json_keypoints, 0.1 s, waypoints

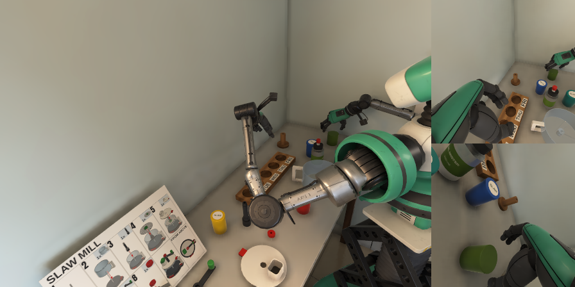R 565 -191 954, 38 -20 -90, 48 88 1, 74, tips 15 2 124, 24 91 125, 7 91 125, -10 40 66, -21 39 60. L 422 280 1165, -12 -48 -87, -96 27 -1, 34, tips 15 -23 124, 24 -71 125, 6 -71 125, -10 -40 66, -22 -39 60. Base. Camera -343 732 1692, 81 -23 -53, -35 -92 -14
{"right": {"points": [520.3, -166.9, 1062.3, 542.8, -232.2, 953.5, 588.2, -150.0, 954.1], "thumb": [14.5, 2.3, 124.0], "index": [23.8, 91.4, 125.5], "middle": [6.7, 91.0, 125.5], "ring": [-10.0, 40.5, 66.2], "little": [-21.5, 39.1, 59.7]}, "left": {"points": [436.6, 336.9, 1269.4, 395.8, 287.0, 1164.7, 447.6, 272.6, 1165.2], "thumb": [15.1, -22.6, 124.3], "index": [23.7, -71.3, 125.3], "middle": [6.4, -71.3, 124.8], "ring": [-9.7, -40.1, 65.8], "little": [-21.6, -38.9, 59.7]}, "base": [0.0, 0.0, 0.000]}

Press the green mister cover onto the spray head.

{"right": {"points": [515.5, -168.5, 1044.7, 536.7, -232.9, 935.2, 582.7, -151.5, 936.1], "thumb": [14.6, 3.0, 124.0], "index": [23.8, 90.8, 125.5], "middle": [6.6, 90.3, 125.5], "ring": [-10.0, 40.5, 66.3], "little": [-21.3, 39.1, 59.7]}, "left": {"points": [436.9, 336.5, 1269.9, 395.9, 287.1, 1165.1, 447.5, 272.7, 1165.4], "thumb": [15.2, -22.6, 124.6], "index": [23.3, -71.4, 125.1], "middle": [6.5, -71.4, 124.9], "ring": [-9.9, -40.9, 65.5], "little": [-20.9, -39.1, 59.6]}, "base": [0.5, 0.1, 0.000]}
